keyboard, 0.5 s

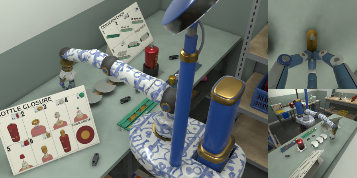R -376 1216 1471, -9 99 7, -74 -11 66, 3, tips 0 -10 146, 7 5 147, -8 5 146. Base. Camera 1253, 0 64 77, 100 0 0

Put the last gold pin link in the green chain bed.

> d87 r51 s6 x3
